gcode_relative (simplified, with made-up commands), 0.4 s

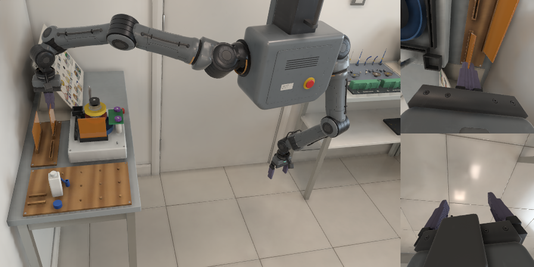R 169 -271 378, 0 0 -100, 11 -99 0, 94. L 330 814 925, 0 1 -100, 18 98 1, 2. Base. Camera -1006 815 1777, 71 -35 -61, -39 -92 8

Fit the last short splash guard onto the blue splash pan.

T2 G91 G1 X-7.8 Y-33.6 Z60.3 A-0.5 B0.3 C-17.3 S0.0
